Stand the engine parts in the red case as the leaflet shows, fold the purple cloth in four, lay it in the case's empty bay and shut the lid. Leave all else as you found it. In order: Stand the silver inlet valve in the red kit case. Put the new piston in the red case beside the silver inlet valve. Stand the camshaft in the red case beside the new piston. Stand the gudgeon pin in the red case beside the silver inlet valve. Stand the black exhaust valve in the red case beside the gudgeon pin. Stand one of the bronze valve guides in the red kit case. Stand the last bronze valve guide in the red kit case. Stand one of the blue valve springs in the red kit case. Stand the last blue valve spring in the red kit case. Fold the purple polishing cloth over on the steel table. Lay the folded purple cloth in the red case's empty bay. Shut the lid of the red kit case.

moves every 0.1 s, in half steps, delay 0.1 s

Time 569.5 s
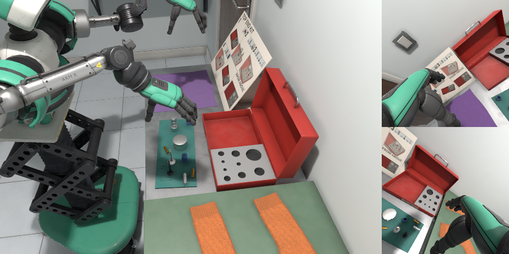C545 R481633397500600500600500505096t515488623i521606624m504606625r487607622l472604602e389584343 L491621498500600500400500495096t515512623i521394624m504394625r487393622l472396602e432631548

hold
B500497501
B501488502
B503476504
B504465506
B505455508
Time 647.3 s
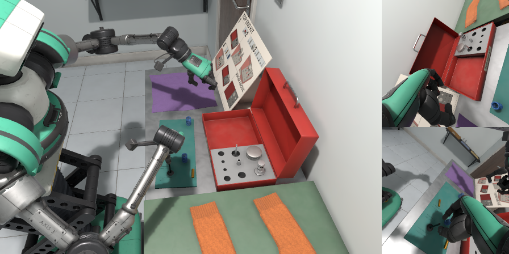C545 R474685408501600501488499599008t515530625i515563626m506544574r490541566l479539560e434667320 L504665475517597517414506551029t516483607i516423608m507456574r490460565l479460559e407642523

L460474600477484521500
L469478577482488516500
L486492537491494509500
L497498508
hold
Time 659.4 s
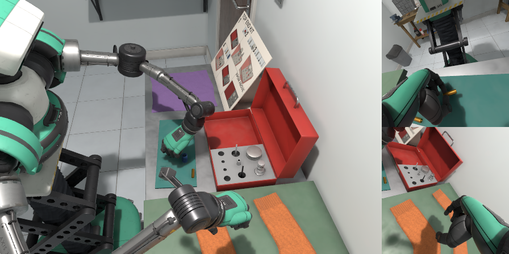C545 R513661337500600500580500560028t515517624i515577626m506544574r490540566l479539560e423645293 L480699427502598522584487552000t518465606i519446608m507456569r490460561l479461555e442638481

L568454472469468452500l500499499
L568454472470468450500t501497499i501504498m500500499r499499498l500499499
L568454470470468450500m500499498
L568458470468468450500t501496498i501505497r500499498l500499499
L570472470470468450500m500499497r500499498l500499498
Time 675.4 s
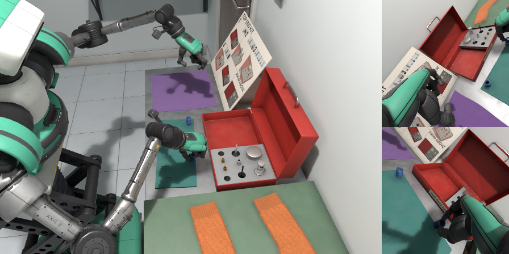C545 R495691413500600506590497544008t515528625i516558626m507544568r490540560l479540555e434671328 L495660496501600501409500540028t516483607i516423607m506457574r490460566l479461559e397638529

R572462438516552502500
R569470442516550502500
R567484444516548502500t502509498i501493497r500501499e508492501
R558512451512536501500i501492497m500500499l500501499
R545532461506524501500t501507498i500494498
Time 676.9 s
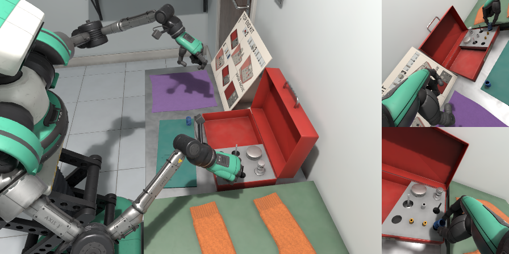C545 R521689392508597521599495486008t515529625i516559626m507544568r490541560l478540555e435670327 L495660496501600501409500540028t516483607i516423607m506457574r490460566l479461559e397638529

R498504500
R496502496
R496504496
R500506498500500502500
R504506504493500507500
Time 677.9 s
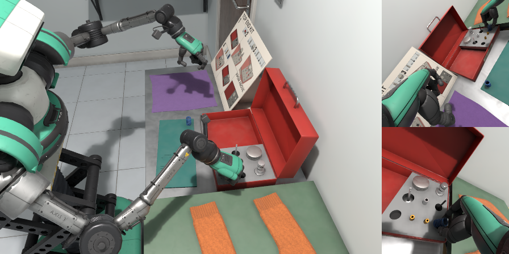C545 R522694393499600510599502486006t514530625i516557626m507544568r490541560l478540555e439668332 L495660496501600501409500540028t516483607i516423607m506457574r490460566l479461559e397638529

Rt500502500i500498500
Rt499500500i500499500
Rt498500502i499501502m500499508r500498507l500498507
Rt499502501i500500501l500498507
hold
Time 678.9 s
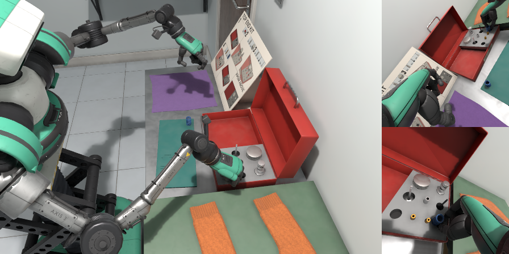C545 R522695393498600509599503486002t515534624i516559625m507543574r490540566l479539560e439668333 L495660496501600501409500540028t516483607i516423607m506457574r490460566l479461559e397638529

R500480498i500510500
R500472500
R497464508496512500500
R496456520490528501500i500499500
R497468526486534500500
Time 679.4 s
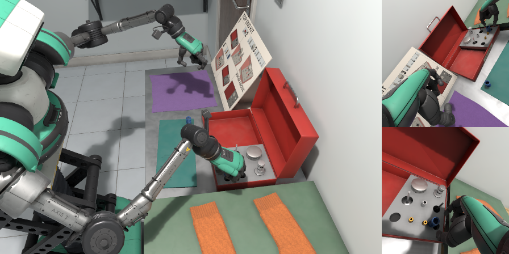C545 R522688393499600508598503483025t515519624i515575625m507543574r490540566l479539560e441666334 L495660496501600501409500540028t516483607i516423607m506457574r490460566l479461559e397638529

R499492528486532500500
R498504518490522501500
R499502506
R500498500
hold
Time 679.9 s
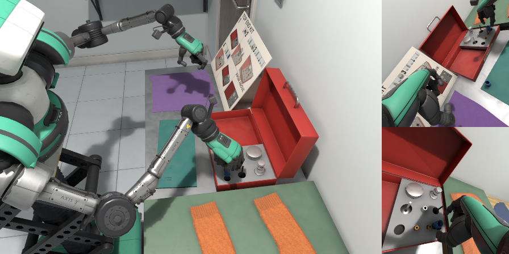C545 R521685398499600499592500461025t515519624i515574625m507543574r490540566l479539560e446663345 L495660496501600501409500540028t516483607i516423607m506457574r490460566l479461559e397638529

hold
hold
hold
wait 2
R498510500t500504500i500497500
R498520500t500505500i500496500
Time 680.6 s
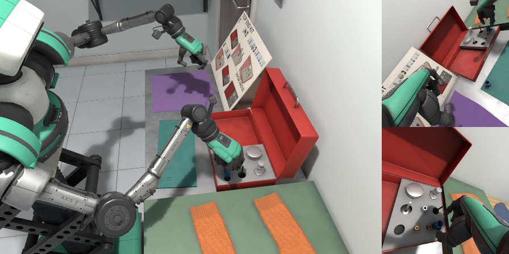C545 R521685398499600499592500461025t515519624i515574625m507543574r490540566l479539560e446663345 L495660496501600501409500540028t516483607i516423607m506457574r490460566l479461559e397638529

R500522500t500505500i500496500
R500518500t500505500i500496500
Rt500504500i500496500
Rt500504500i500496500
Rt500504500i500496500
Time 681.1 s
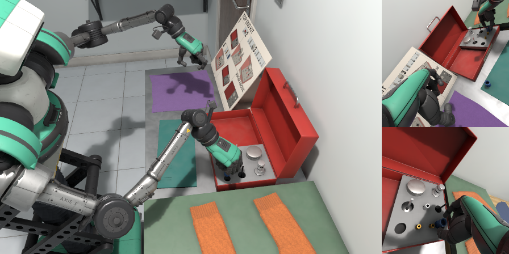C545 R521689398499600499592500461015t515526624i515568625m507543574r490540566l479539560e444665345 L495660496501600501409500540028t516483607i516423607m506457574r490460566l479461559e397638529

Rt500504500i500496500
Rt500505500i500496500
Rt500504500i500496500
Rt500505500i500496500
Rt500502499i500498499
Rt500506498i500494498m500500499r500500499l500500498
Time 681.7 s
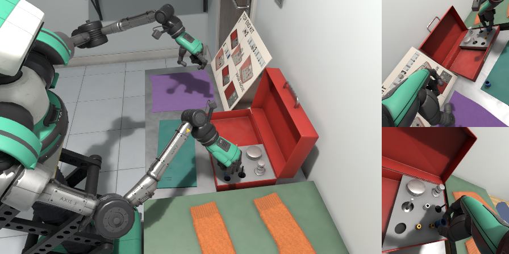C545 R521689398499600499592500461007t515531625i515564626m507543574r490540566l479539560e444665345 L495660496501600501409500540028t516483607i516423607m506457574r490460566l479461559e397638529

Rt500508497i501492497m500500497r500500497l501500497
R500498498500498498500
R497488488507486491500t501508498m500500497r500500497l501501497
R492478479514474486500m500500497r500500497
R491486473518466482500m500500497l501500498
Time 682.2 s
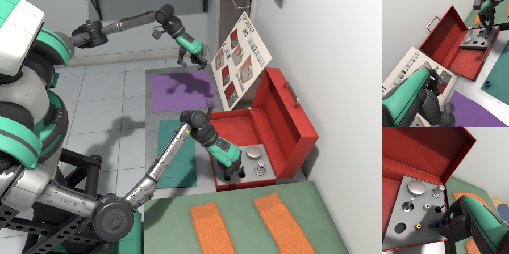C545 R521688398502600501594498465006t515532624i515562625m507543571r490540563l479539557e443666342 L495660496501600501409500540028t516483607i516423607m506457574r490460566l479461559e397638529

R493498477518466480500m500500497r500500497l500500498e457516420
R496502485512480487500
Rm500500497r500501497l500500498
R500500502502498500500
Rm500500497l500501498
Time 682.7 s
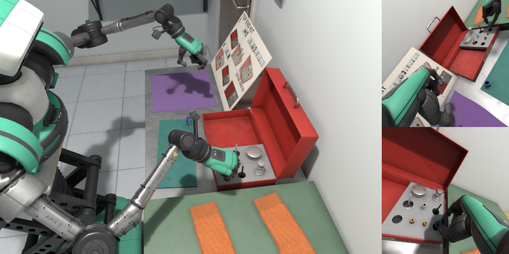C545 R520687393513598514598490485006t515532624i515562625m507543567r490540559l479540554e436669328 L495659496501600501409500540028t516483607i516423607m506457574r490460566l479461559e397638529

hold
R498500498m500501498r499501499
hold
R500504500l500501499
R500512500m500501499r500501499
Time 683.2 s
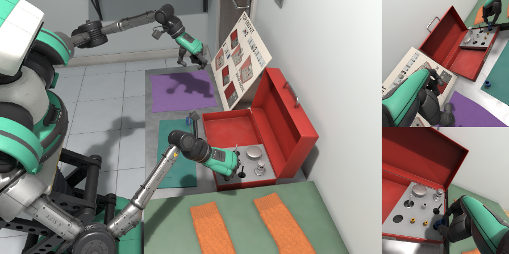C545 R520687394512598515598490486006t515532624i515563625m507544564r490541557l478541552e436669327 L495660496501600501409500540028t516483607i516423607m506457574r490460566l479461559e397638529

R498514500
R498510500
R498504500
R496502496
R496502496
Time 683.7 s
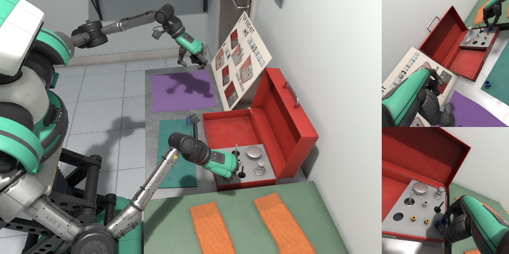C545 R520690394512598515598490486007t515532624i515563625m507545563r490542556l478542551e435670327 L495660496501600501409500540028t516483607i516423607m506457574r490460566l479461559e397638529

R500506498498500502500
R504508504493500507500
R509508509486500514500
R509512511486498516500
R505518509489498511500
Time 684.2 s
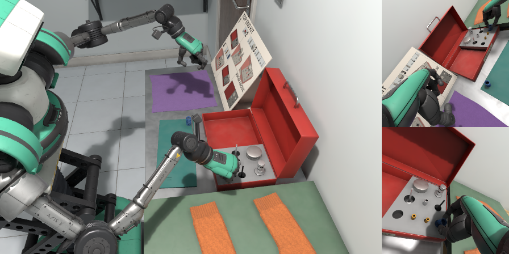C545 R520692394507599510599495486007t515532624i515563625m507545563r490542556l478542551e437669330 L495660496501600501409500540028t516483607i516423607m506457574r490460566l479461559e397638529

R502516502495500505500
R500508500
R498502500500500500500
R498500500
hold
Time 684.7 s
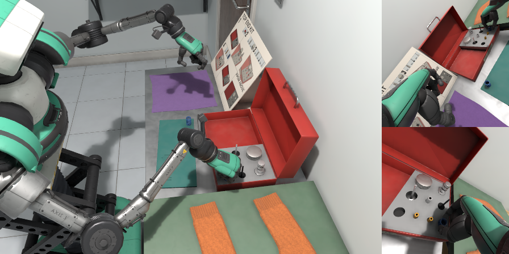C545 R520695395501600505599499487007t515532624i515563625m507545563r490542556l478542551e439668333 L495660496501600501409500540028t516483607i516423607m506457574r490460566l479461559e397638529

Rt500504499i500496499
R500498500t500499500i500499500
Ri500501500
R500496500t500498500i500502500
R500494500t500498500i500502500
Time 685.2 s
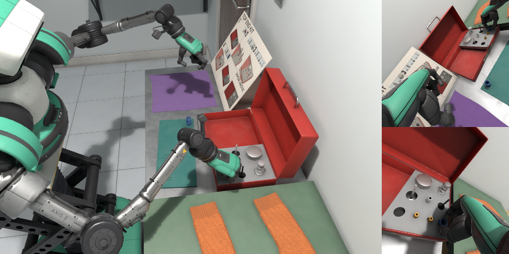C545 R520695395501600505599499487008t515531624i515564625m507545563r490542556l478542551e439668333 L495660496501600501409500540028t516483607i516423607m506457574r490460566l479461559e397638529

R500490500t500497500i500503500
R495476509500496500500t500490500i500509500m500499504r500500503l500499503
R489454527500488500500t500490500m500498507r500499504
R480456550498476500500m499499508r500497505l501498506
R469480573498462500500i500503500m499499507r500499506
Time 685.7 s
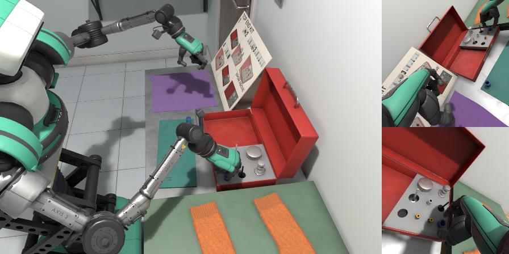C545 R519689397501600505600499491020t515523624i515572625m507544566r490542558l478541553e441666334 L495660496501600501409500540028t516483607i516423607m506457574r490460566l479461559e397638529

R461502588498454500500l500500503e508498519
R461508592498452500500m500500503r500501503l500500502
R463508592498454500500r500500502l500500502
R463508592500454500500
R461508592500454498500
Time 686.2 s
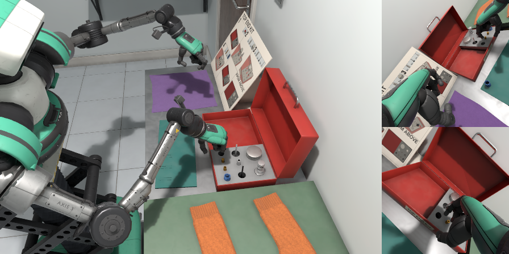C545 R510688420500600502595499531025t515519624i515575625m506543574r490541565l478540558e443666341 L495660496501600501409500540028t516483607i516423607m506457574r490460566l479461559e397638529

R461508590500454498500r500500501
R461510592498452500500
R463510592498452500500
R463508592500454498500
R461508590500454498500
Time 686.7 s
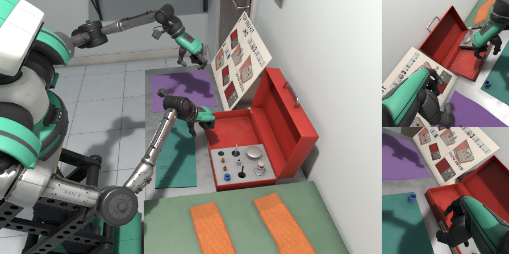C545 R499690445500600500572500569025t515519624i515575625m506543574r490540566l478540559e445664354 L495660496501600501409500540028t516483607i516423607m506457574r490460566l479461559e397638529

R461508588498456500500
R464508586498456500500e512466556
R472506567500466500500e514464538
R489502529e508480515
hold
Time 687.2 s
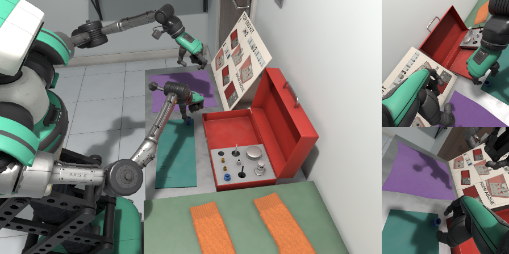C545 R489693467501600499540501592025t515519624i515575625m506543574r490540566l478540559e447657368 L495660496501600501409500540028t516483607i516423607m506457574r490460566l479461559e397638529

hold
hold
hold
R500512502t500503500i500498500e502496496
R500526502t500505500i500496500e507494493
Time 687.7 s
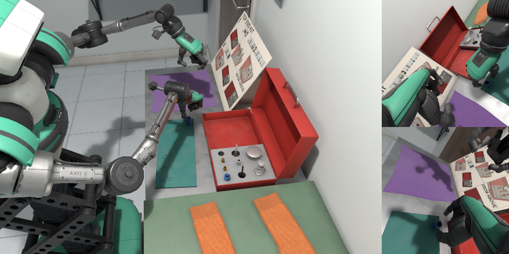C545 R489693468501600499539500592025t515519624i515575625m506543574r490540566l478540559e448657368 L495660496501600501409500540028t516483607i516423607m506457574r490460566l479461559e397638529

R500528500e503498494
R500522500t500504500i500496500
R500510500t500504500i500496500
hold
Rt500504500i500496500
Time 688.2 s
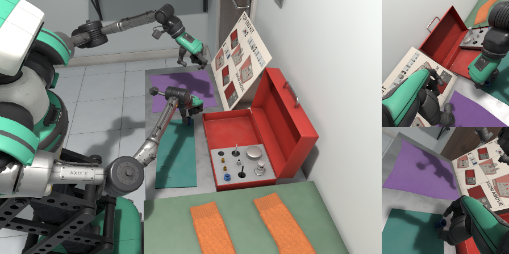C545 R489698468501600499539500592017t515525624i515570625m506543574r490540566l478540559e448657368 L495660496501600501409500540028t516483607i516423607m506457574r490460566l479461559e397638529

Rt500504500i500496500
Rt500504500
Rt500504500i500496500
Rt500504500i500496500
Rt500504500i500496500
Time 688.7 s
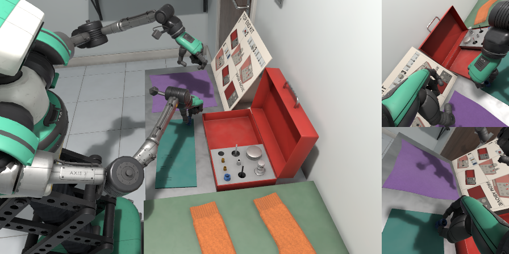C545 R489698468501600499539500592009t515530624i516565625m506543574r490540566l478540559e448657368 L495660496501600501409500540028t516483607i516423607m506457574r490460566l479461559e397638529

Rt500501500i500499500
Rt500505498i500495498m500500499r500500499l501500499
R503496494t501508497i501492497m500500497r500500497l501500497
R515470474502504502500
R530442451504510504500t501509498m500500497r500500497
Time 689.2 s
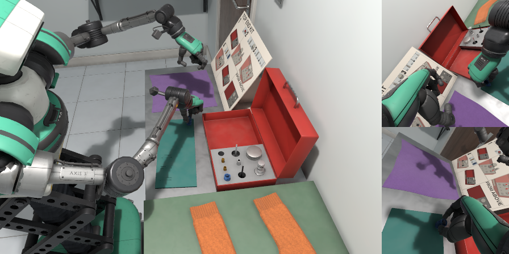C545 R489697467500600499540500592006t515532624i515563625m506544572r490540564l479540557e448657367 L495660496501600501409500540028t516483607i516423607m506457574r490460566l479461559e397638529

R538434434504514504500m500500497r500500497l500500498
R541444428503518506500m500500497l500500498
R545464423505522509500m500500497r500500497l500500498
R550480417507528511500m500500497r500500497l500501498
R553492414507530511500
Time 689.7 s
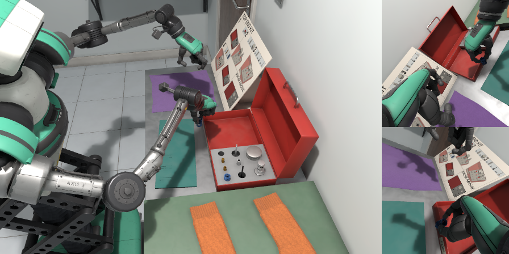C545 R501684449495600505555499584006t515533624i515563625m506544568r490540560l479540554e451654354 L495660496501600501409500540028t516483607i516423607m506457574r490460566l479461559e397638529

R553498412505532511500m500500497r500501497l500501498e498498445
R553500414505532511500
R552502416507530511500
R545514425505524509500m500501498r499501499l500501499
R535522442504518504500
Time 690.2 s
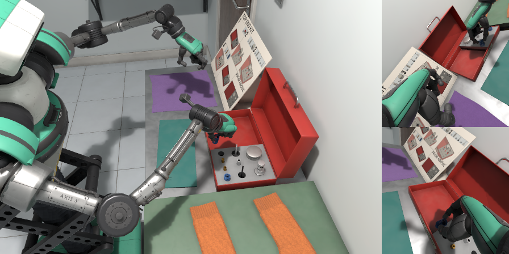C545 R515684426487598513576501564006t515533624i515563625m507544564r490541557l478541552e450655340 L495660496501600501409500540028t516483607i516423607m506457574r490460566l479461559e397638529

R518518468
R507506489t500508498r500502499
R500500500
hold
hold
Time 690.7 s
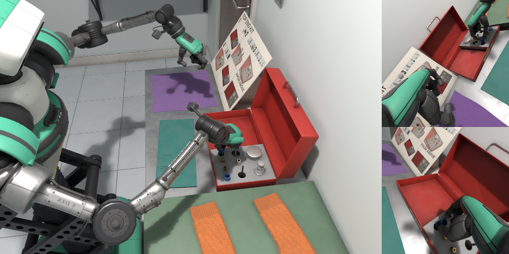C545 R519687420487598515580502560006t515533624i515563625m507545563r490543556l478542551e449656337 L495660496501600501409500540028t516483607i516423607m506457574r490460566l479461559e397638529

hold
R498506500498500502500
R498512502
R500510502498500502500
R500506500
R502502496
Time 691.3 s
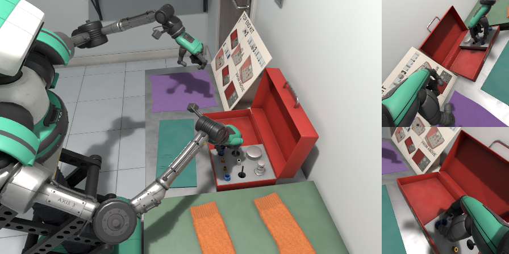C545 R518689420486598514580503560006t515533624i515563625m507545563r490543556l478542551e449656338 L495660496501600501409500540028t516483607i516423607m506457574r490460566l479461559e397638529

R505502495
R502504498
R498506502498500496500
R491508505491500487500
R489510509488500482500
